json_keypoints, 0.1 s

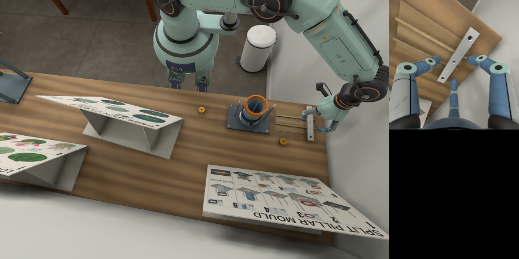R 287 598 52, 0 0 -100, -1 100 0, 62, tips 0 -39 146, 34 19 146, -34 19 146. Base. Camera 628 203 731, -32 -11 -94, -16 99 -6
{"arm": {"points": [287.1, 598.5, 172.2, 287.3, 557.3, 52.4, 286.8, 638.8, 52.0], "thumb": [0.0, -38.7, 146.4], "index": [33.9, 19.2, 146.4], "middle": [-33.6, 19.4, 146.4]}, "base": [0.0, 0.0, 0.000]}

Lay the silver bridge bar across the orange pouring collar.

{"arm": {"points": [287.1, 598.4, 150.2, 287.3, 556.9, 30.3, 286.8, 639.2, 30.1], "index": [34.3, 19.5, 146.8], "middle": [-33.5, 20.1, 146.6]}}
